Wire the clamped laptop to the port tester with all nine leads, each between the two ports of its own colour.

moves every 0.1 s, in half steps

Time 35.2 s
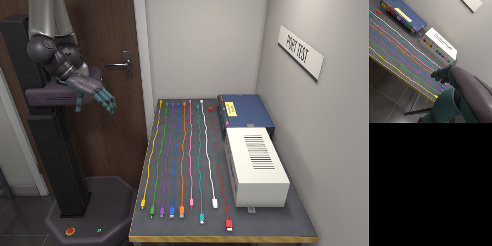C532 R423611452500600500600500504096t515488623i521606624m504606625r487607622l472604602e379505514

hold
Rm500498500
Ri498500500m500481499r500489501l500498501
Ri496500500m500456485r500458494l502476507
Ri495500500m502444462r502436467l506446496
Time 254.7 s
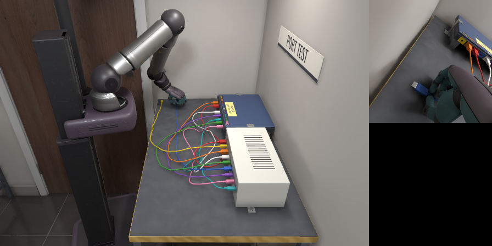C532 R488680585500600507600500491000t517536607i518558608m507544574r490540566l479539560e487558535

R498506498t500501500i501495500
Rt500501500i500495500
Rt500496500i500495500
Rt500502498i500497498m500500499r500500499l500500499
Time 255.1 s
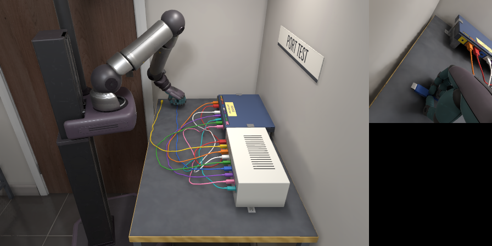C532 R488681585501600507600500491000t517535606i519553608m507544574r490540566l479539560e487559535

Rt501507496i501493496m500500497r500500497l500500497
Rt501512494i502491494
Rm500500497r500500497
Rt501510495m500500497r500500497l501501498
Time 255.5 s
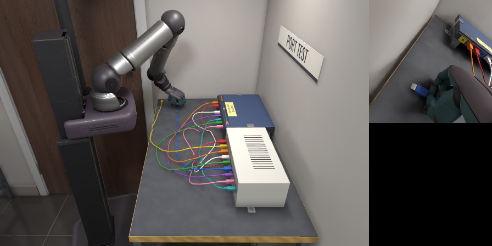C532 R488681585500600507600500491000t518538605i519552607m507544571r490540563l479539557e487559535

Ri502491495m500500497l501501498
Rm500500497r500500497l501501498
R500496498t501510495m500500497r500500497l500500498
R500486498
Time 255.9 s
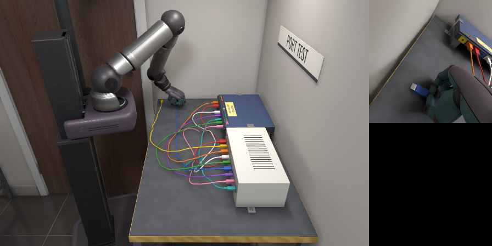C532 R488681585500600507600500491000t517538606i519552607m507544567r490540559l479540554e487559535

R500472496500502500500m500500497r500501497l500500498e499484486
R505456490500510500500e496474478
R513450481500522498500i502490494m500500497l500501498e496468472
R524452468502536498500e494472472
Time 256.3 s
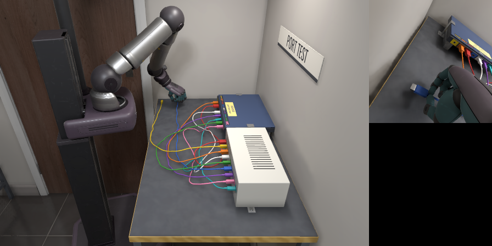C532 R490674583501600507599500483000t517538606i519552607m507544564r490541557l478541552e486555532

R531460457502550498500t501511494m500501498r500501499
R538466449502558500500
R540468447500564500500
R542470445500566500500r499502499
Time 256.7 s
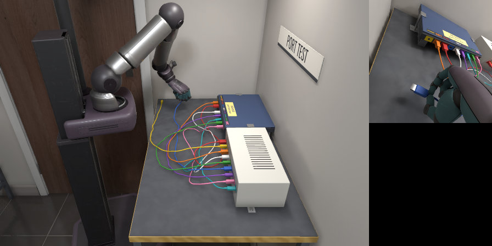C532 R496668575504600507587500450000t517538606i520552607m507545563r490541556l478541551e486551527

R542472445500566498500
R542476445500566498500
R542480445500566498500
R542488445500566498500
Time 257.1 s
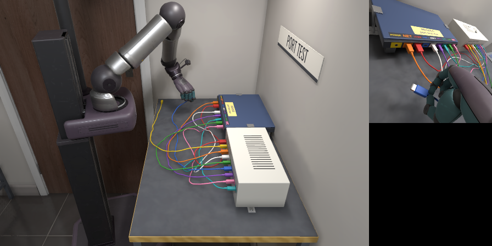C532 R504664565508600505560499420000t517538606i520552607m507545563r490543556l478541551e487550523

R542494445500566498500
R542498445500566498500
R542500445498566498500
R542504447498564500500
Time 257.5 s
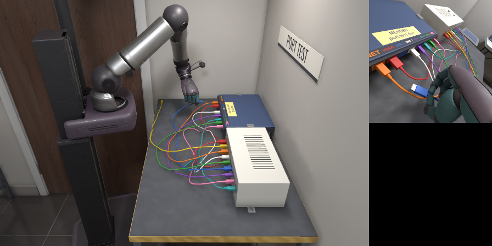C532 R512664556510599501524498403000t517538606i520552607m507545563r490543556l478541551e490552519

R540506449498560500500
R547508456500552498500
R549512464500542498500
R550514478500526498500
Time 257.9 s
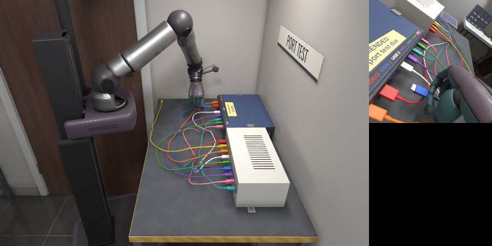C532 R520665548511599497494498400000t517538606i520552607m507545563r490543556l478541551e494556516

R545514486500512500500
R530508494
R514504497
R504500498
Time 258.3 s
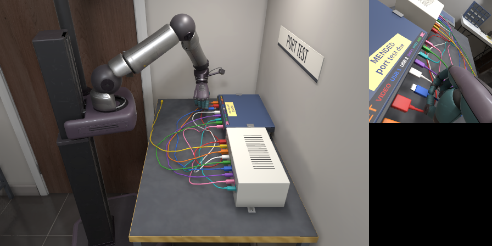C532 R525667548510599497491498400000t517538606i520552607m507545563r490543556l478541551e496559515

hold
hold
R508498497504502506500
R514498497507502510500
R520498496507502512500
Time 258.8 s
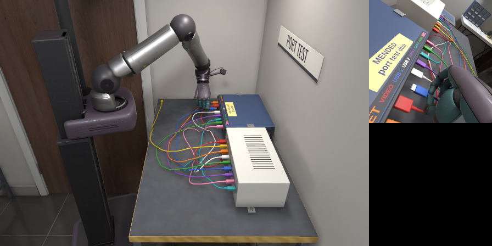C532 R526667548508600498490499401000t517538606i520552607m507545563r490543556l478541551e497560514

R518498497
R518498497
R514498499
R510498497
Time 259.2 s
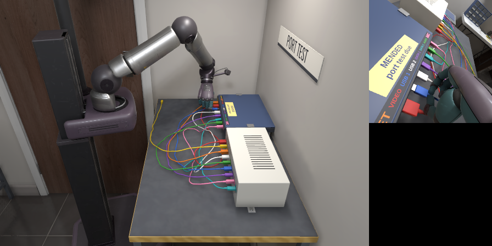C532 R530667547504600500490501401000t517538606i520552607m507545563r490543556l478541551e498561513

hold
hold
R510498499t502513493i502488492
R516498501500502500500t504521486i504481485m500500501r500500501
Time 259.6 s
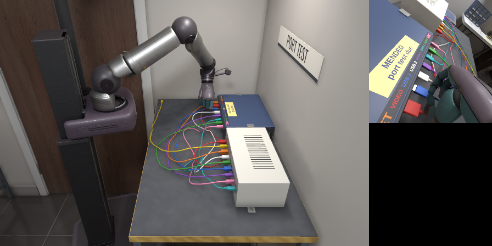C532 R530667548504600500490501401000t517538606i520552607m507545563r490543556l478541551e498561513

R522496500t505524483i505478482
R528496500t505524482i505478481
Ri506477481m500500499r500500499
R522496496t506524482
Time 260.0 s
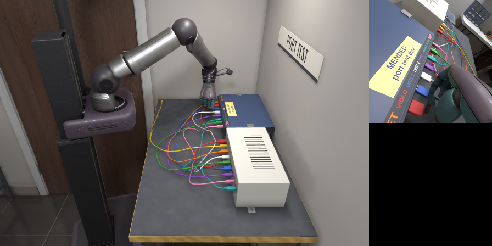C532 R532667548504600500489500401000t516539606i519552608m507545563r490543557l478541551e499563513

hold
hold
Rt506525481i506476479
R512498497
R504498496
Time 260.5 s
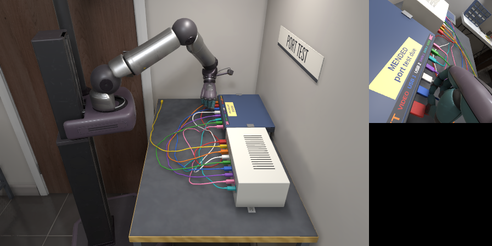C532 R532667548504600500489500401000t515540606i519553608m507545563r490543556l478541551e499563513

R498498496t506524481
R498498496t505518487i504483486m499500503r500499502l500500501
Rt503504497i501497495m499499506r500499503l500499503
Rt502493500i499509499m499499510r500498508l500499505
